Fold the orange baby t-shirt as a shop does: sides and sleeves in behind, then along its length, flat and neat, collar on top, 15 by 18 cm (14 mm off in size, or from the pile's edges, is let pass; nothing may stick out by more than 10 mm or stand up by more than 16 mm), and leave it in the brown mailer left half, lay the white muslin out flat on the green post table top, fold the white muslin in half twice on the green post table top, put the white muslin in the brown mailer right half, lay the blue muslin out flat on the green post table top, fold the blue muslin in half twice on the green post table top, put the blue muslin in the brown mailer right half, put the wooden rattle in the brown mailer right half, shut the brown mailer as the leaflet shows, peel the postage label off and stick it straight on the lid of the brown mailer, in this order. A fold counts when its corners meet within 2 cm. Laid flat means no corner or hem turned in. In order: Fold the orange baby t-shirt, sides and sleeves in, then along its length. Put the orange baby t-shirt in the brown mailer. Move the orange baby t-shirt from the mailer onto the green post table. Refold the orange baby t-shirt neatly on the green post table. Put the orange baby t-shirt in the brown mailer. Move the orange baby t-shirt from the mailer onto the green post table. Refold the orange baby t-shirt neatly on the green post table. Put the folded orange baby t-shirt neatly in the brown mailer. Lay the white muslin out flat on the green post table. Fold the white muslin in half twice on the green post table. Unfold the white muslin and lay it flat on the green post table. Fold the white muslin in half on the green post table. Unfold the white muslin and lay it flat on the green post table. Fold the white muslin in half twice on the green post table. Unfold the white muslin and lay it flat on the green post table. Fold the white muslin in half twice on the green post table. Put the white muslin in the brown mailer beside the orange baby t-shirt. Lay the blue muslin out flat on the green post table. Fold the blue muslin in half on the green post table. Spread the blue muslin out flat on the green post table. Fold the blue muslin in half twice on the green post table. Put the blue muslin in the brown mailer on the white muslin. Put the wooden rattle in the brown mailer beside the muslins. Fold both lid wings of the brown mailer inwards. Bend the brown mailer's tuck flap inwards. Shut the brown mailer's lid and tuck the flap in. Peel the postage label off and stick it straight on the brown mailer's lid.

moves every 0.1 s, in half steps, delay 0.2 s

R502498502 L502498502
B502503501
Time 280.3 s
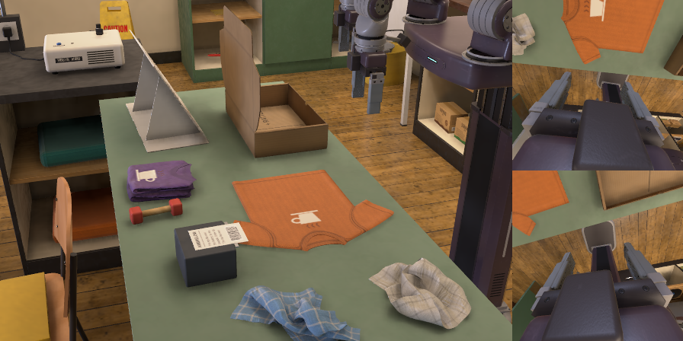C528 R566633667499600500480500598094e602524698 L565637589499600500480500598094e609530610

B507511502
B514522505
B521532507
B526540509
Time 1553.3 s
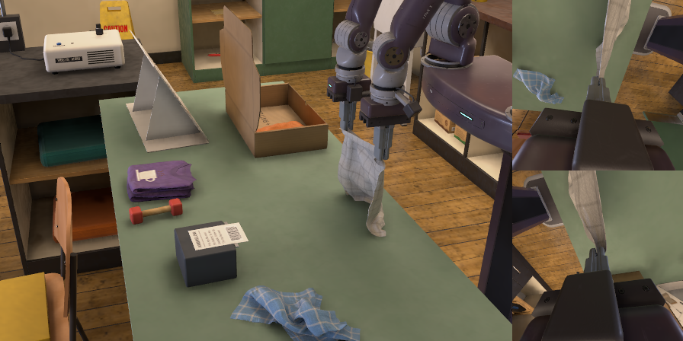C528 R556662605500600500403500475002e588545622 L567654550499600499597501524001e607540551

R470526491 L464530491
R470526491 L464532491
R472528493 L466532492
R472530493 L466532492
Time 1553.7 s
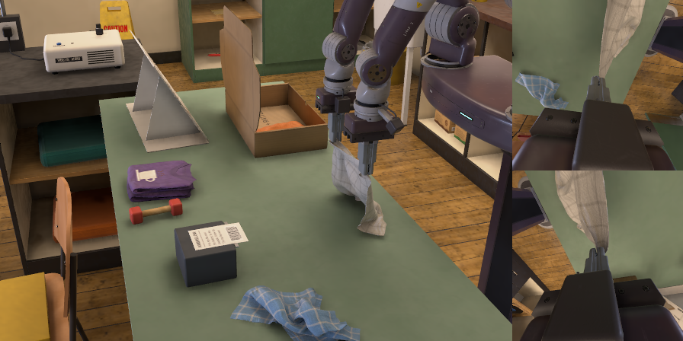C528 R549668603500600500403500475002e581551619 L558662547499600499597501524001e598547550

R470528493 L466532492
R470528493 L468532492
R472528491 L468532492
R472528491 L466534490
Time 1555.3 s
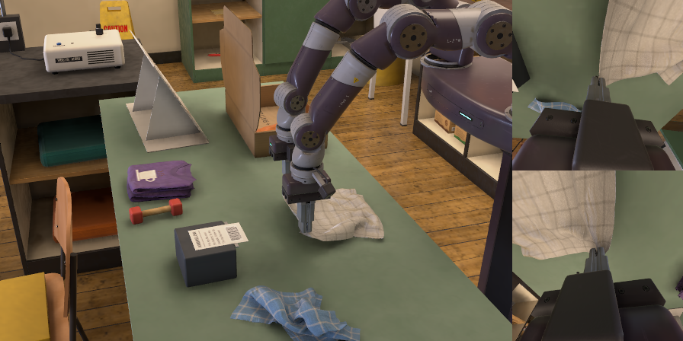C528 R520696595500600500403500475002e560584613 L526693539499600499597501524001e574585545

R472524493 L468528492
R475520495 L470524493
R481518495 L477518494
R485512497 L483512497
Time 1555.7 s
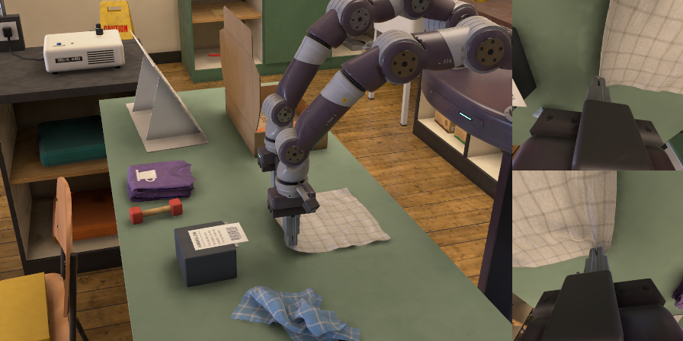C528 R514702594500600500403500475002e557593613 L518699537499600499597501524001e571597544

R494504499 L494506499
R500500500
L502498500
hold
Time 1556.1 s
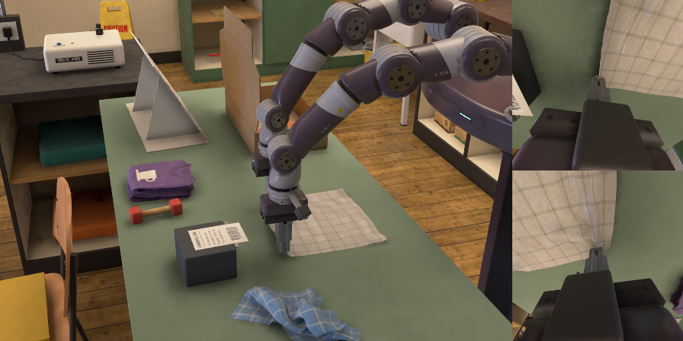C528 R511704593499600500403499475002e556596613 L516702537499600499597501524001e571601544

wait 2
R502496500
hold
R502498500
hold
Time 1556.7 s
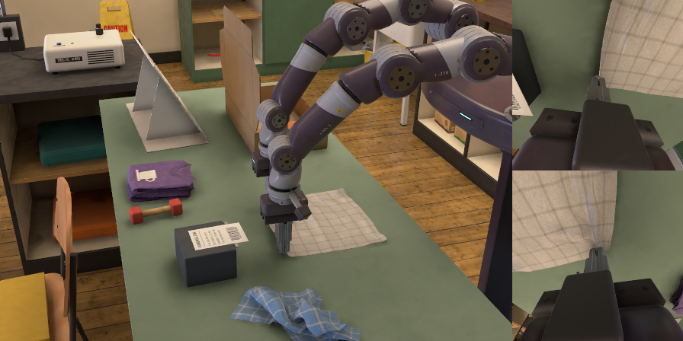C528 R511704593499600500403499475002e556596612 L516702537499600499597501524001e571602543

hold
R502502502 L504502501
R503506504 L507504503
R503508504 L507506503
R503506504 L506504501
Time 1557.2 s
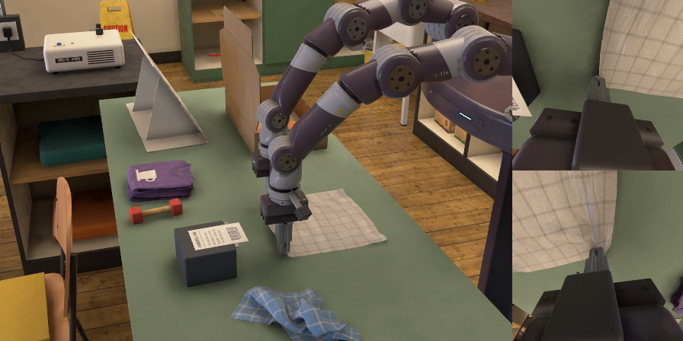C528 R511705593499600500403499475002e556597613 L516702537499600499597501524001e571602544

R502504502 L504502501
hold
hold
hold
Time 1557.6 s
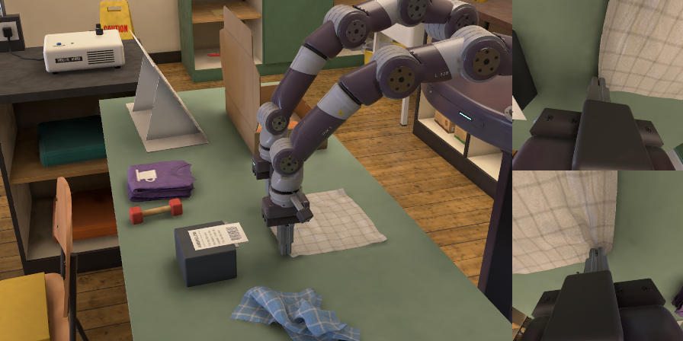C528 R512706594499600500403499475002e556598613 L516703537499600499597501524001e571602544

R502498502
R504500501
R502500502500500500508
hold
R498500500500500500511
R496498499
R496498499500500500506
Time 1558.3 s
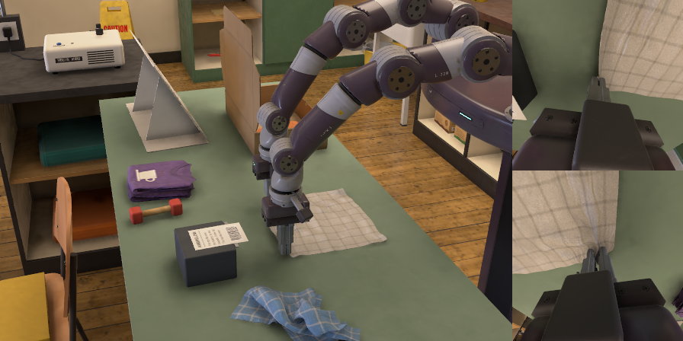C528 R511706594499600500403499475016e556598613 L516703537499600499597501524001e571602544

R496500499
R494502499500500500506
R494502499
R496500499500500500507
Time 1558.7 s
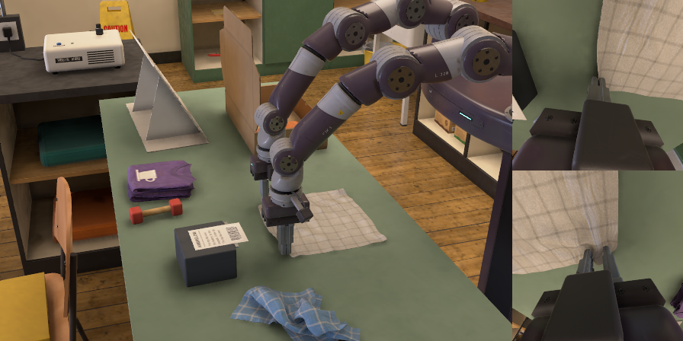C528 R510706593499600500403499475027e556600613 L517703537499600499597502524001e571602544

R496500499
R496502499500500500506
R496502499
R496500499500500500505
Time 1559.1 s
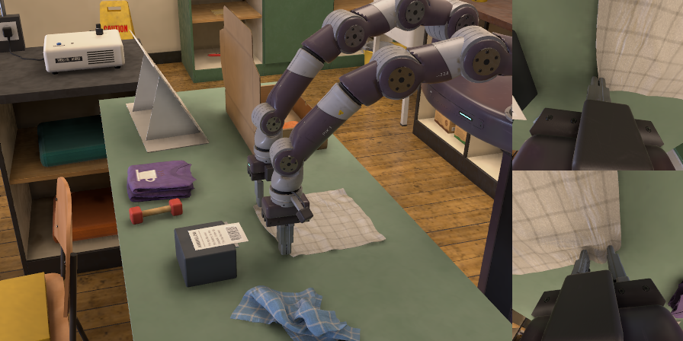C528 R508706593500600500403500475040e555601613 L517703537499600499597501524001e571602544

R496502499
R498502500500500500503
R500502500
hold
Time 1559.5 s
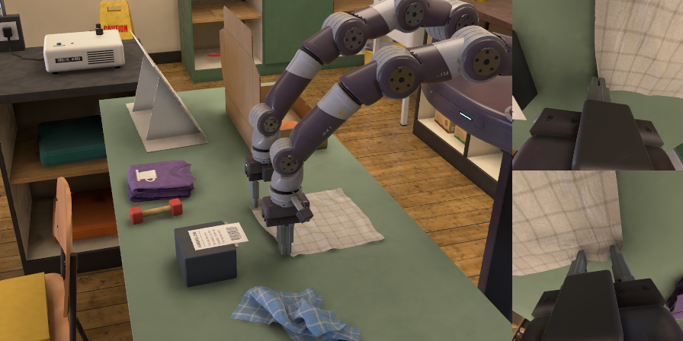C528 R507706592499600500403499474048e555602613 L517703537499600499597501524001e571602544

hold
hold
R502494502 L500498498500500500511
R502488502 L495498497500500500524
R500484500 L491498498
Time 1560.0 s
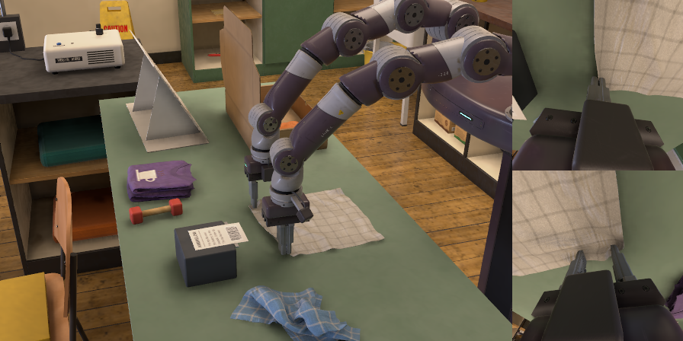C528 R507706592500600500403500474048e555602613 L516703537499600499597501524004e571603544

R502482500 L491500498500500500513
R504482499 L489498498
R502480500 L491496498
R502476502 L496484499
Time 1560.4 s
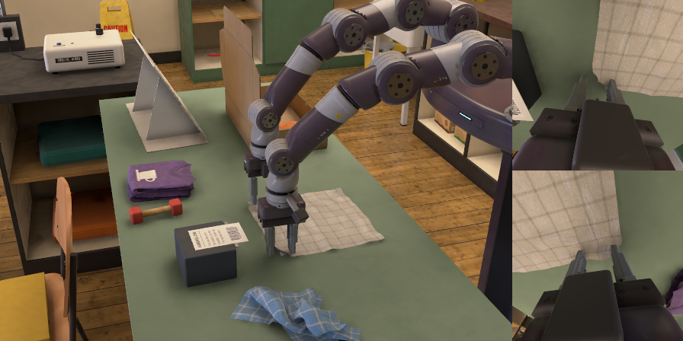C528 R507703592499600500403499474048e555599613 L514703536499600499597501524038e571606543

R502470502 L498472500
R502458502 L500460502
R504452501 L504452501500500500506
R511456502 L513452502
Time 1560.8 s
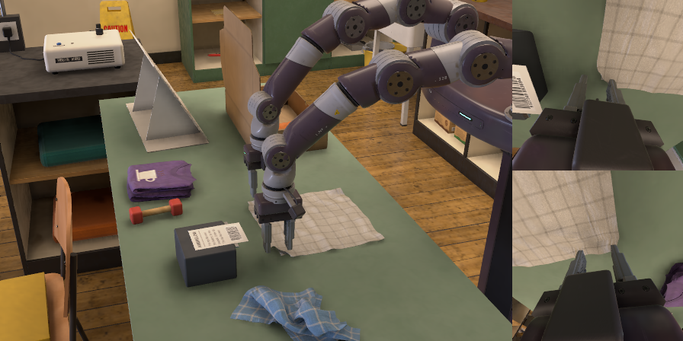C528 R507696592499600500403499474048e556593613 L512698536499600499597501524038e571602543

R522462506 L525458503500500500510
R539466511 L542462508
R552470517 L559466513500500500504
R565476518 L570468515
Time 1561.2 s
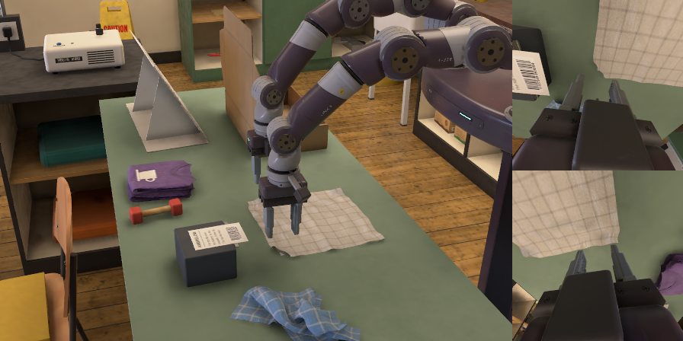C528 R511688594499600500403499475048e559582614 L518689537498600499597502524048e573588544

R571480519 L572474517500500498504
R568486518 L566482516
R564494516 L556490514
R562500515 L545494514
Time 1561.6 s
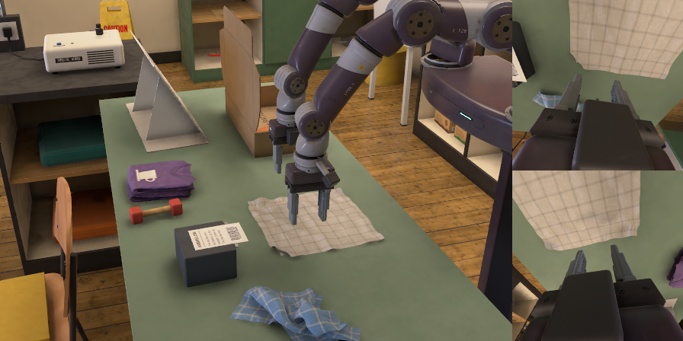C528 R525683597499600500403499474048e565571615 L532684540498600499597502524056e579574545

R561502513 L537496513
R557502512 L531496514
R553502510 L529498513
R542502508 L522498510
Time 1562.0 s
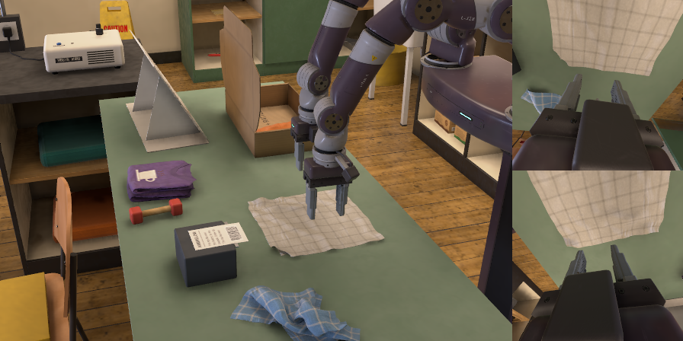C528 R538684600499600500403499474048e570566615 L541683543498600499597502524056e582569547

R532502506 L516498509
R517502503500500500500
L504498501
hold
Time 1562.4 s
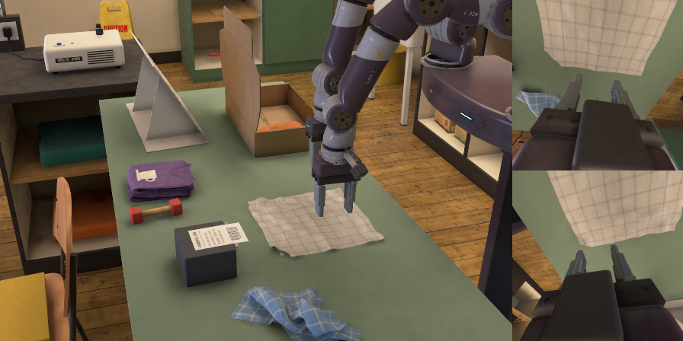C528 R545685601499600500403499475048e572564615 L544683545499600499597502524056e583568548

hold
R498496500500500500503 L494500499500494500497
R494496499 L485502497500488500493
R489498496 L476504492500482500500
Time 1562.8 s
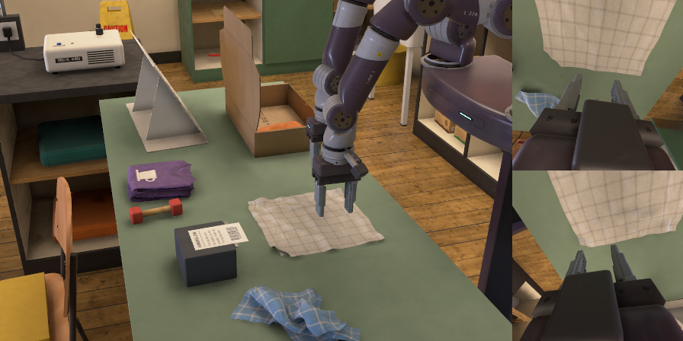C528 R545685601499600500403499475051e572564615 L543683545499600499597501525053e582568548

R485498495 L468504492500478502494
R482496493 L462504491500476502500
R482494493 L459504489500474500495
R481496495500500500503 L459506489500472500500
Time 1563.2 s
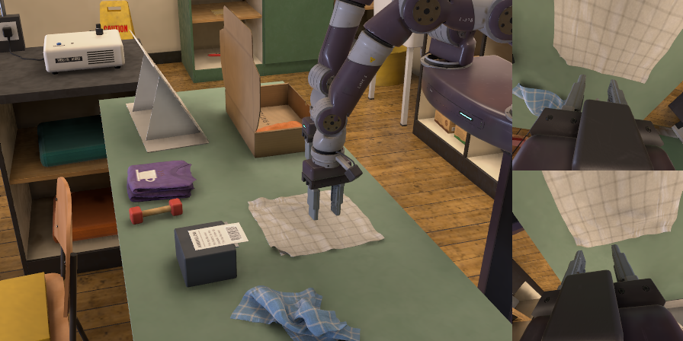C528 R541684600499600500403499475051e571565615 L536684543499600499591501541043e580572547

R478496494 L460508491500472502495
R478498494 L462510493498472502500
R480498494500498500500 L466512494498472502496
R476498492500494502500 L469518496500472502500
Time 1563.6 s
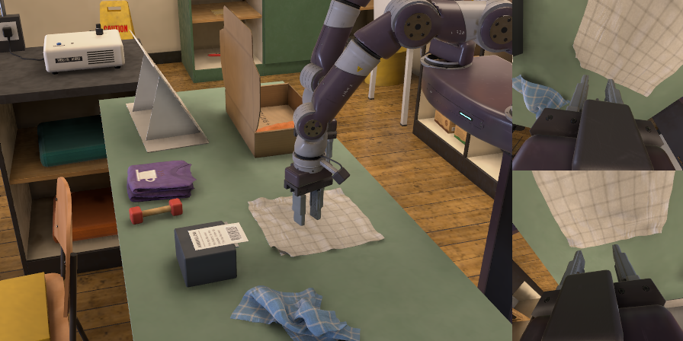C528 R536684599500600500403500475054e569567615 L527686541499600499580501560033e576579546

R476498492500492502500 L471522495502472500496
R478498492500492500500 L475526497500474500500
R480498494500492500500 L479526498500478502500
R483498497 L484520499500482502500
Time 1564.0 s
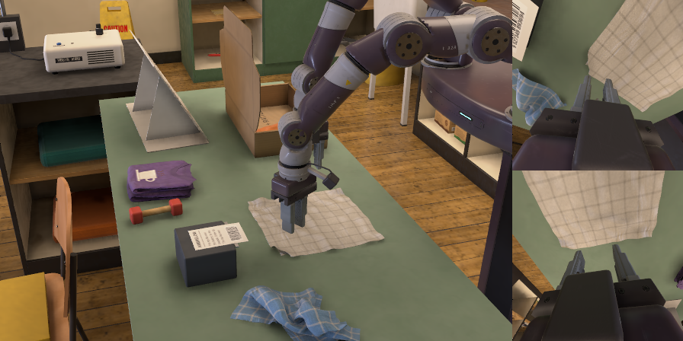C528 R531684597500600500405500470054e567569614 L520691540500600499566501575025e573589545

R489498498500496500500 L489514498500486502500
R496498499 L496506499
hold
L502498500500500500500
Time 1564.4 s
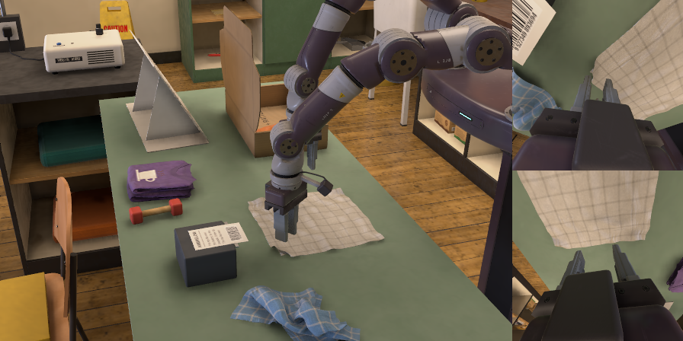C528 R528684596500600500406500466054e566570614 L517695540499600500558501582025e572594545

hold
L502498502
R500498500
L502502502
L502508500
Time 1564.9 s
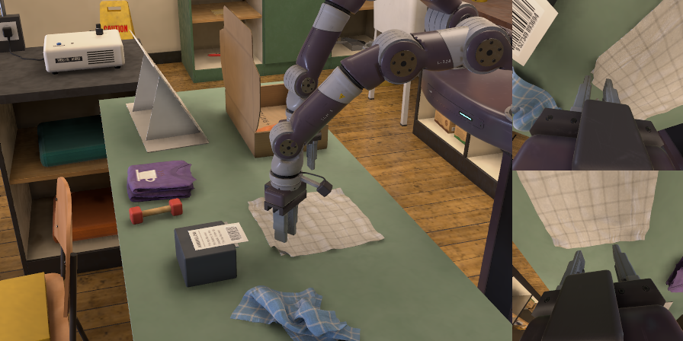C528 R528684596500600500406500466054e566570614 L517695540499600500558501582025e572595545

L502514500
L502518500
L502522500
L502522500
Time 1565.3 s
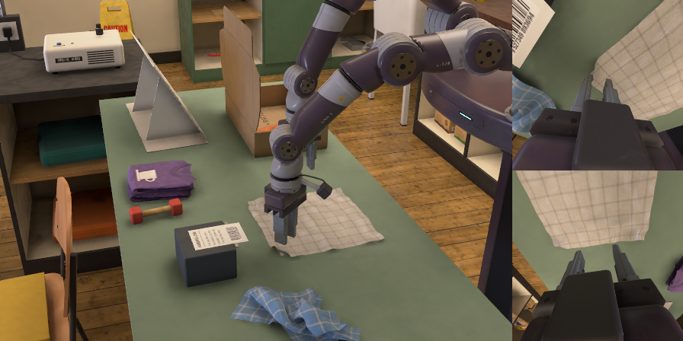C528 R528684596500600500406500466054e566570614 L517698539499600500558500582025e571598545

L502522500
L502520500
L502514502
L502508502
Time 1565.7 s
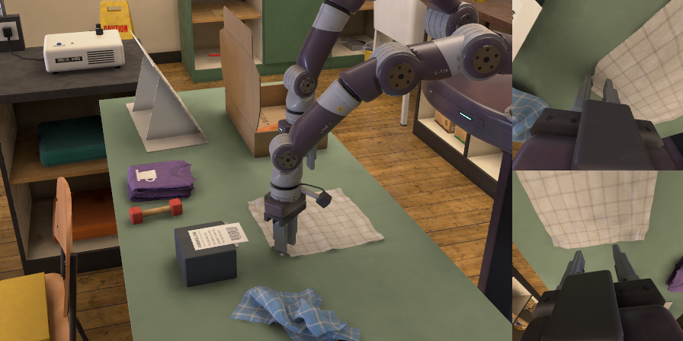C528 R528684596500600500406500466054e566570614 L517703539500600500558500582025e571603545

L502504500
L502500500
hold
hold
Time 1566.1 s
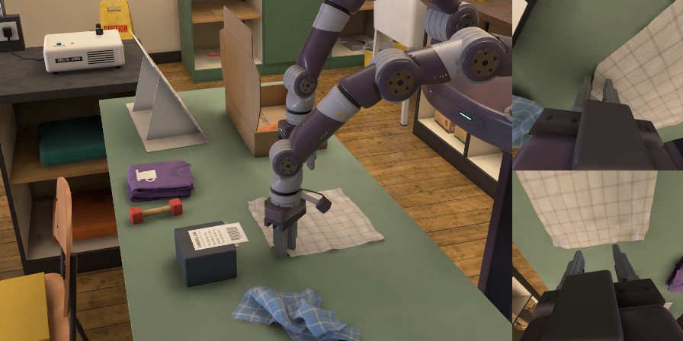C528 R528684596500600500406500466054e566570614 L517705539499600500558500582025e571604545

L502500502
L504502501
L504502501500500500497
hold
hold
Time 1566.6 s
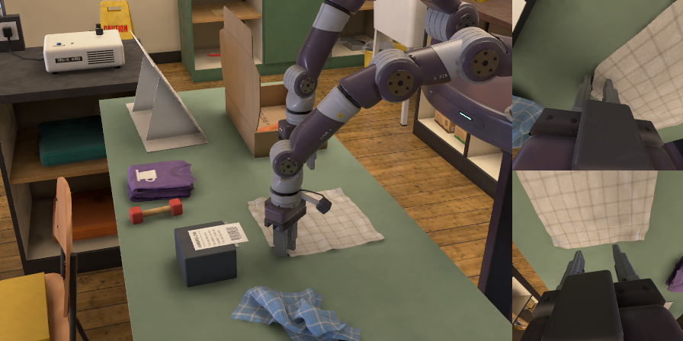C528 R528684596500600500406500466054e566570614 L517705539499600500558501582022e571604545

L502504500
L502504500500500500506
L502504498
L501504496500500500503
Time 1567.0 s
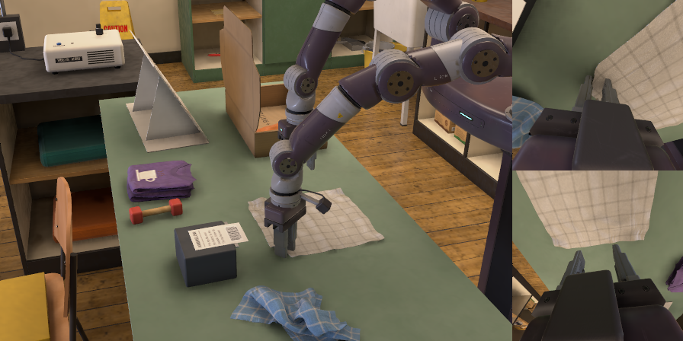C528 R528684596500600500406500466054e566571614 L517705539499600500558501582028e571605545

L501504496
L501504496500500500504
L501504496
L501502496500500500504
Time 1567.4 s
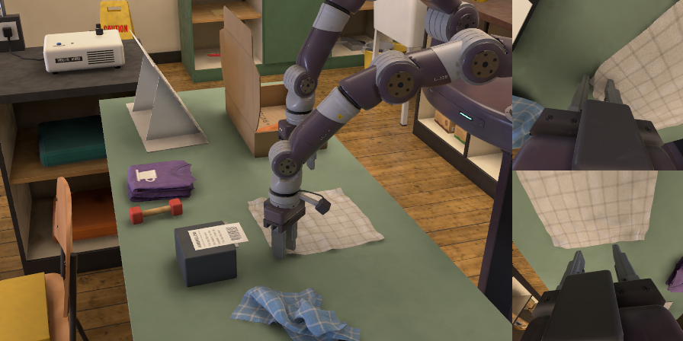C528 R528684596500600500406500466054e566571614 L516705539499600500558501582036e571605544

L501504496
L502504498500500500504
L502504498
L501504496500500500505
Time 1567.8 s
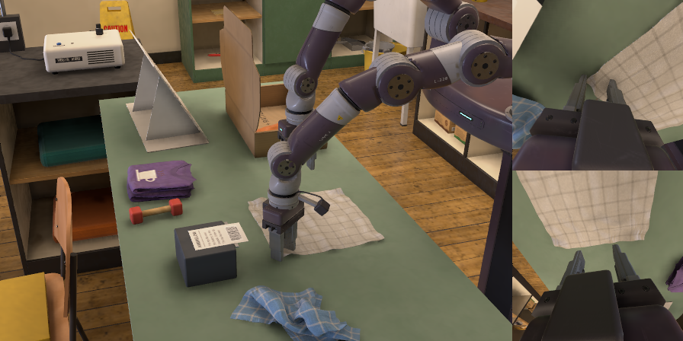C528 R528684596500600500406500466054e566571614 L516705538499600500558500582043e571606544

L501504496
L502504498
hold
hold
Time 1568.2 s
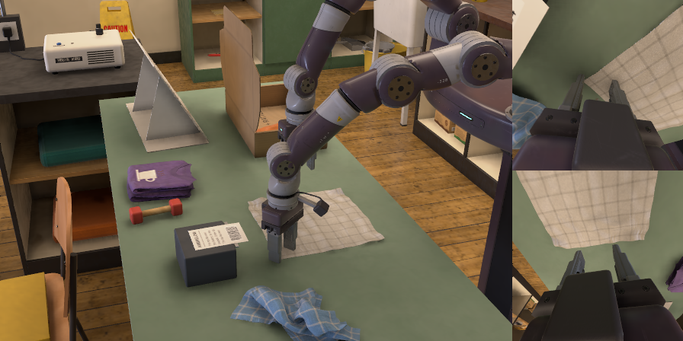C528 R528684596500600500406500466054e566571614 L515705537499600500558500582048e571607543

L504496499
L504486499
L502474500
L504466501
L511466504500508500500
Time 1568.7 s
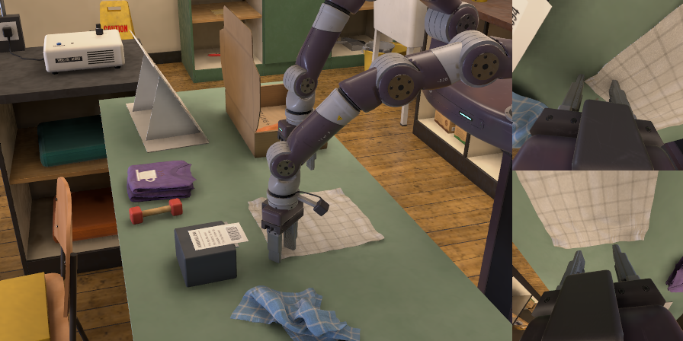C528 R528684596500600500406500466054e566571614 L515704537499600500558500582048e571604543

L515468505500516500503
L524470508500522500500
L532472510498522500500
L535476512498520498500
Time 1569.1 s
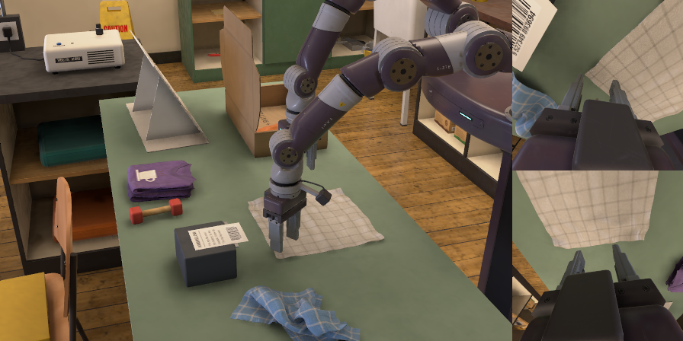C528 R528684596500600500406500466054e566570614 L517697538499600500564501577051e572594544

L533478512500520498500
L526482509500516500500
L520488506500510500500
L509492504500506500500
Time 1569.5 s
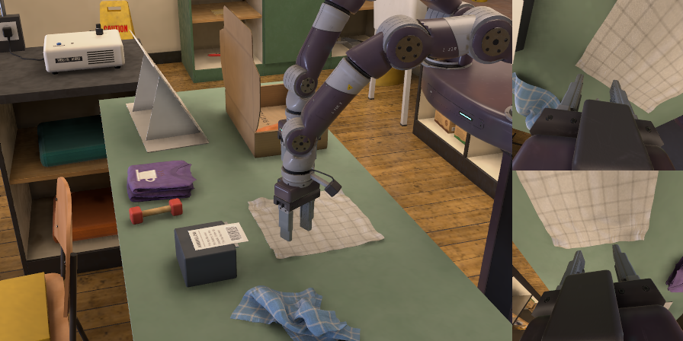C528 R528684596500600500406500466054e566571614 L524692540498600499576502566051e574585545

L504496501
hold
hold
R509500502500494500500 L504496501500502500500
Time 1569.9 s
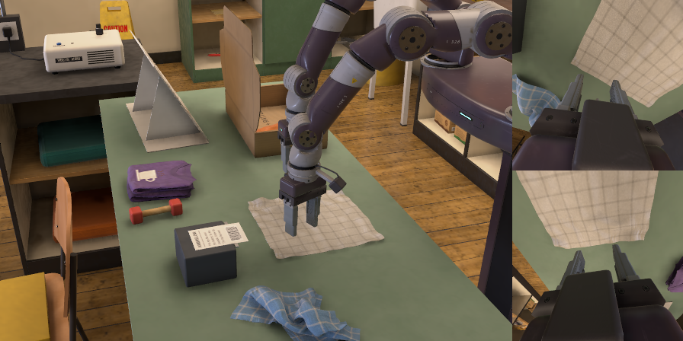C528 R528684596500600500406500466054e566571614 L526691541498600499578502562051e575583545

R515504503500488500497 L509494502500506500500
R521506504498484502500 L513492504500510500500
R525508505500480500500 L515492505500512500503
R528508507500476500500 L517490505500512500500
